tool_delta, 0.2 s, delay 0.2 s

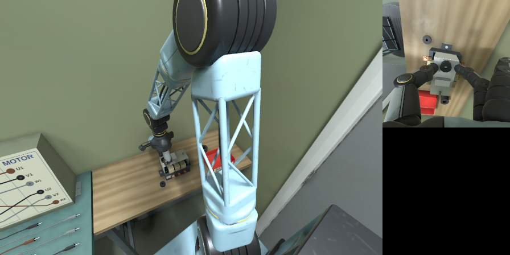R -142 673 531, -1 100 2, -54 -3 84, 38, tips 0 -31 176, 30 120 161, 0 30 178, -30 123 158. Camera 1648, 0 66 75, 100 0 0

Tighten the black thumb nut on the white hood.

R500499496501501417499t500500500i500505496m500500499r500501499
